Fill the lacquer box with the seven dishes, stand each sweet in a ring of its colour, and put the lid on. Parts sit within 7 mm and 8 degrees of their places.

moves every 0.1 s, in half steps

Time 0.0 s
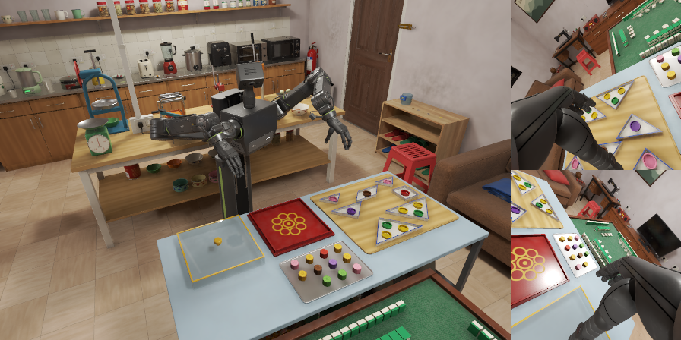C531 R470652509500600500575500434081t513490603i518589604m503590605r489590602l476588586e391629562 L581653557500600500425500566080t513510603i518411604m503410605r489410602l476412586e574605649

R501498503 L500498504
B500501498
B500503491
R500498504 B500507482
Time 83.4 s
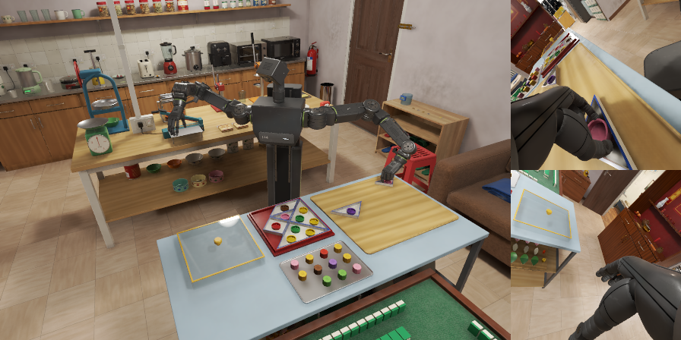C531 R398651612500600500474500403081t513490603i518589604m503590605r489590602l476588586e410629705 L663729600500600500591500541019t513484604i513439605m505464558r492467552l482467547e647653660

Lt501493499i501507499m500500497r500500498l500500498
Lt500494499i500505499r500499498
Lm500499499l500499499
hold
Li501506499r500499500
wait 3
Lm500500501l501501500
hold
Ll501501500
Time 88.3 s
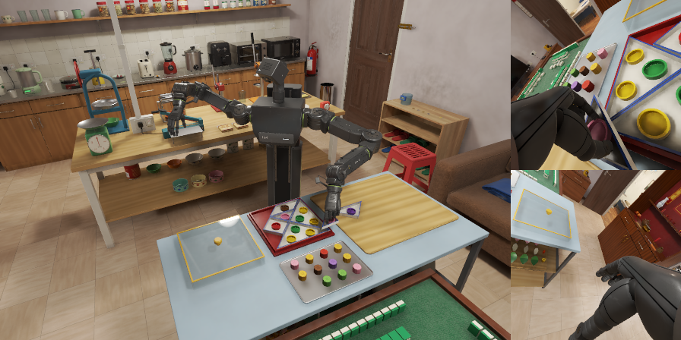C531 R397651612500600500474500403081t513490603i518589604m503590605r489590602l476588586e410629705 L565719511500600501526499597021t513484604i513438605m505463556r492465550l483468545e626665584

L361496450498454499500
L359496453497454501500
L357496457497452501500e346516426
L357498461498450499500e334492433
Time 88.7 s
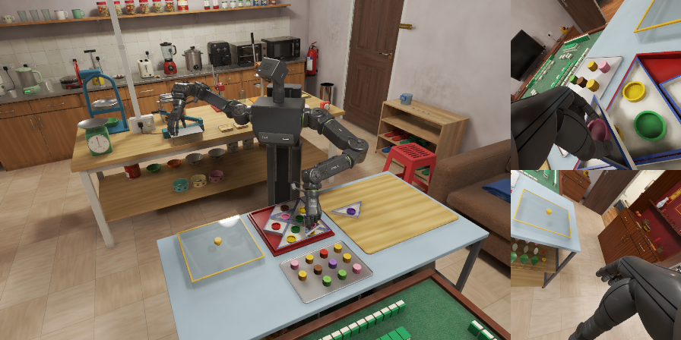C531 R397651612500600500474500403081t513490603i518589604m503590605r489590602l476588586e410629706 L543718503499600501501499600021t513484604i513438605m505463556r492465550l483468545e606669571

L353502466498450499500e319472442
L355504467498450499500e308458456
L363510473497452498500e302462476
L378512475497456498500e307478498
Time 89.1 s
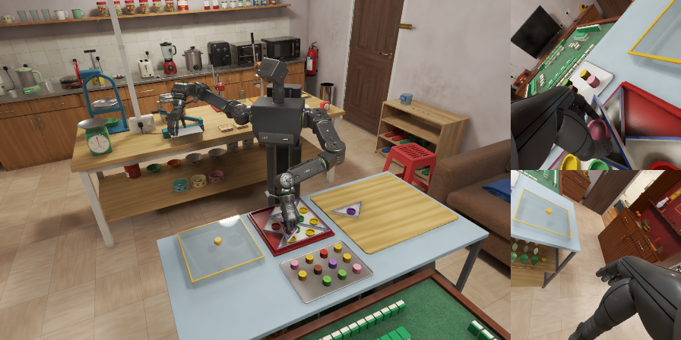C531 R397652612500600500474500403081t513490603i518589604m503590605r489590602l476588586e410630706 L520720497499600502475498597021t513484604i513438605m505463556r492465550l483468545e577664563

L411512484497466498500
L443508492497478498500
L475506498
L493502500497494501500
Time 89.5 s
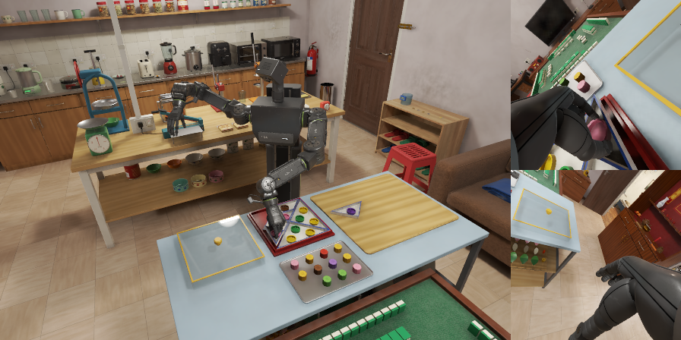C531 R397652612500600500474500403081t513490603i518589604m503590605r489590602l476588586e410629706 L508722495500600500461500592021t513484604i513438605m505463556r492465550l483468545e558664564

hold
L502498501
hold
hold
hold
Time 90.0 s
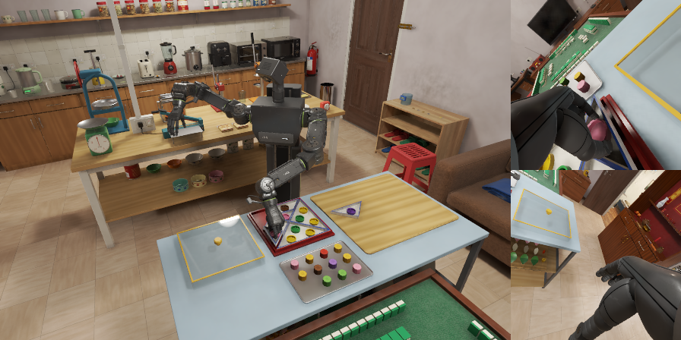C531 R397652612500600500474500403081t513490603i518589604m503590605r489590602l476588586e410629706 L508722495500600500460500591021t513484604i513438605m505463556r492465550l483468545e557664564

hold
hold
L504498500
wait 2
L503498502502500497500
L501500503503498495500
L500506504
L501512503502500497500
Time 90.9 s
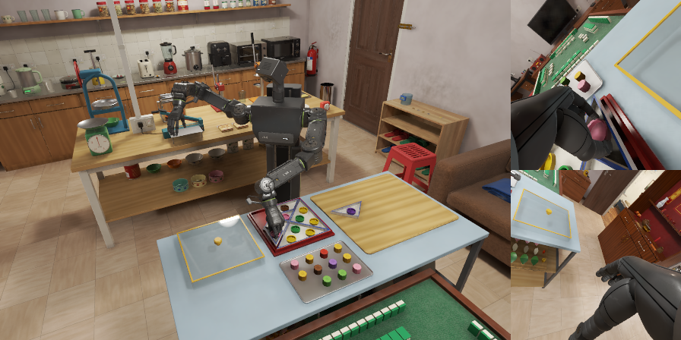C531 R397652612500600500474500403081t513490603i518589604m503590605r489590602l476588586e410629706 L508722495502600501459500591021t513484604i513438605m505463556r492465550l483468545e556664565

L501518503
L503520502
L503522502
L503520502
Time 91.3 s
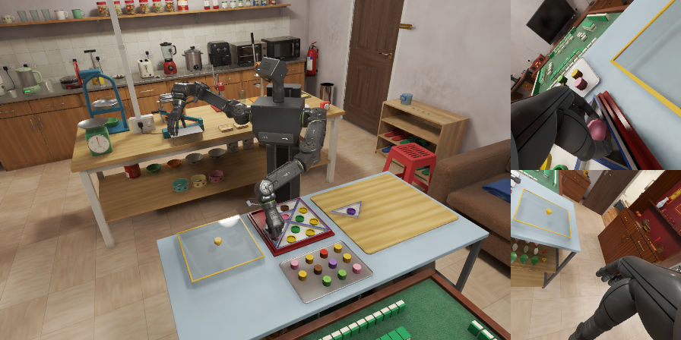C531 R397652612500600500474500403081t513490603i518589604m503590605r489590602l476588586e410629706 L508726495503600501459500591021t513484604i513438605m505463556r492465550l483468545e554666565

L503516502
L503510499
L502506501
hold
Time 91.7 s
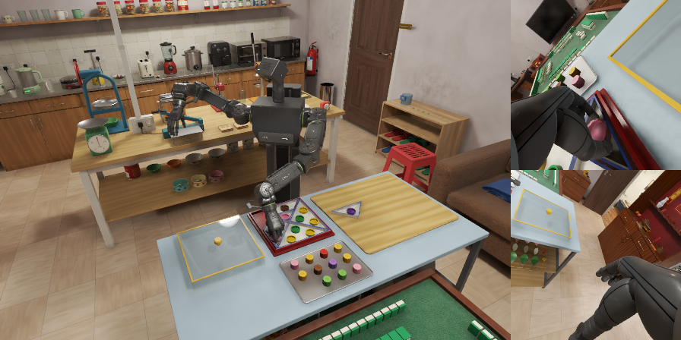C531 R397652612500600500474500403081t513490603i518589604m503590605r489590602l476588586e410629706 L508728495503600501459500591021t513484604i513438605m505463556r492465550l483468545e553667566

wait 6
Lt500497500i500503500
Lt500501500i500501500
L502498504i500499500
Lt500502500i500498500
Lt500502500i500498500
Lt500503500i500497500
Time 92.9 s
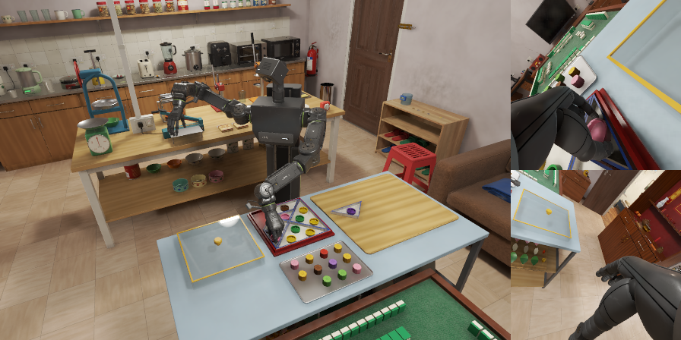C531 R397652612500600500474500403081t513490603i518589604m503590605r489590602l476588586e410629706 L508728495503600501460500591024t512486605i512436605m505463556r492465550l483468545e554667566

Lt500504500i500495500m500500502r500500502l500500501
Li500496500m500501504r500501504l500500503
Li500498500m500500505l500500502
Lm500500504
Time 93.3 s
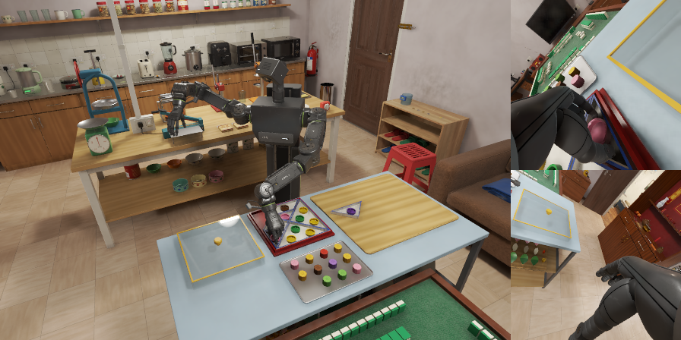C531 R397652612500600500474500403081t513490603i518589604m503590605r489590602l476588586e410629706 L508728495503600501459500591029t512490605i512431605m505464560r492466553l483468547e554667566

Lr500500502l500500501
hold
L502494501l500500501
L502488501l500500501
L502470501l500500501
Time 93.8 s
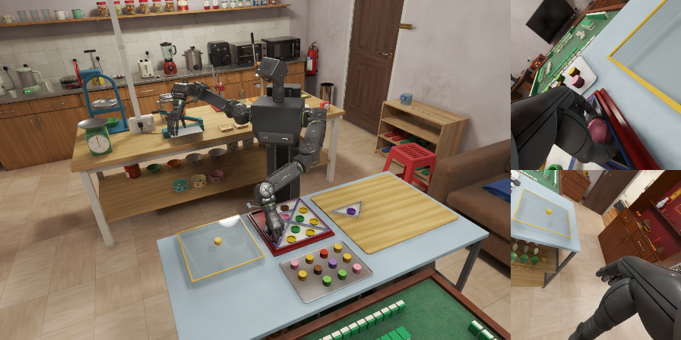C531 R397652612500600500474500403081t513490603i518589604m503590605r489590602l476588586e410629706 L508728495503600501459500591030t512490605i512432605m505463562r492466555l482468549e554667566

L503444502
L503420502e510444488
L503406502e508426488
Re499500497 L503414502e504426493
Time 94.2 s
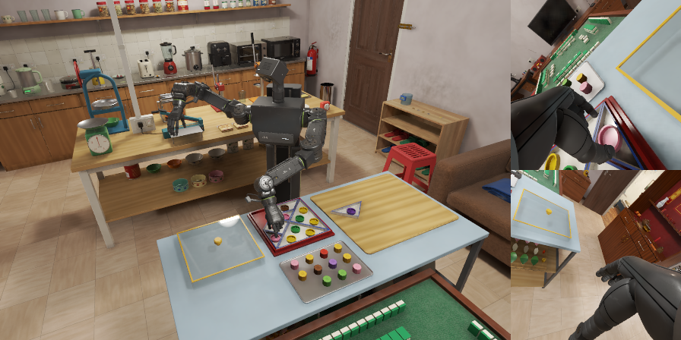C531 R397652612500600500474500403081t513490603i518589604m503590605r489590602l476588586e410629706 L508718495503600501460500592030t512490605i512432605m505463562r492466555l482468549e556660564

L503434502e500446496
L503458502e496466500
hold
hold
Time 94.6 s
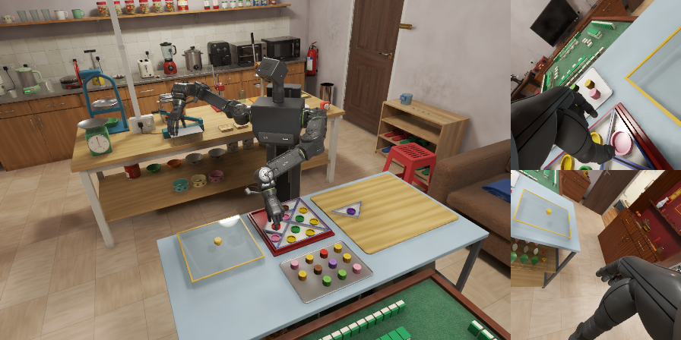C531 R397652612500600500474500403081t513490603i518589604m503590605r489590602l476588586e410629706 L508709495503600501459500591030t512490605i512432605m505463562r492466555l482468549e556653564

hold
hold
hold
B502496502
B506490504
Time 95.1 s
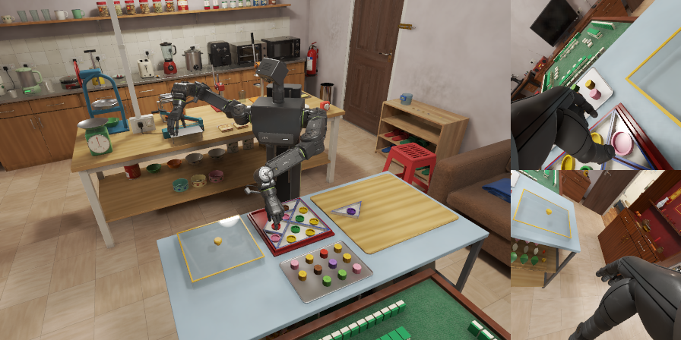C531 R397651612500600500474500403081t513490603i518589604m503590605r489590602l476588586e410629705 L508709495503600501459500591030t512490605i512432605m505463562r492466555l482468549e556653564

B511482508
B516475511
B520467515
B524461518
